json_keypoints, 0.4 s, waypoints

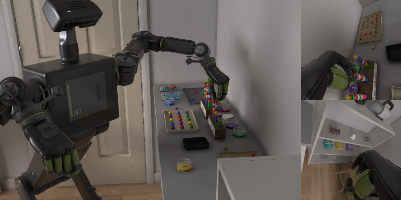R 388 -285 239, 0 1 -100, 99 16 1, 13, tips 17 27 106, 18 67 107, 7 44 74, -10 40 66, -21 39 60. L 246 574 163, 0 1 -100, -99 16 0, 5, tips 16 -38 124, 24 -58 125, 6 -58 125, -10 -40 64, -21 -40 57. Base. Camera 1013 -620 660, -66 67 -34, 72 69 -4
{"right": {"points": [387.9, -285.9, 359.4, 372.2, -287.5, 239.3, 404.7, -282.3, 239.5], "thumb": [17.2, 27.2, 106.5], "index": [17.5, 66.6, 107.5], "middle": [6.6, 43.7, 74.1], "ring": [-9.6, 40.0, 65.9], "little": [-21.4, 38.5, 59.9]}, "left": {"points": [246.0, 572.8, 282.5, 233.8, 576.1, 162.5, 258.5, 572.2, 162.5], "thumb": [15.6, -37.5, 124.2], "index": [24.0, -57.5, 125.5], "middle": [6.3, -57.5, 125.4], "ring": [-10.0, -40.4, 63.6], "little": [-21.4, -39.6, 57.3]}, "base": [0.0, 0.0, 0.000]}

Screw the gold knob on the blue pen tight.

{"right": {"points": [388.1, -285.2, 359.5, 372.4, -286.9, 239.4, 405.1, -281.7, 239.6], "thumb": [17.1, 26.6, 106.4], "index": [17.5, 66.6, 107.4], "middle": [6.6, 43.8, 73.6], "ring": [-9.6, 40.6, 65.4], "little": [-21.3, 38.6, 59.9]}, "left": {"points": [247.1, 573.6, 281.2, 238.8, 581.0, 161.3, 254.6, 568.6, 161.1], "thumb": [16.0, -53.9, 118.3], "index": [22.0, -47.7, 121.6], "middle": [6.1, -49.0, 121.7], "ring": [-10.0, -40.3, 59.3], "little": [-20.4, -40.6, 54.6]}, "base": [-0.1, 0.1, 0.000]}
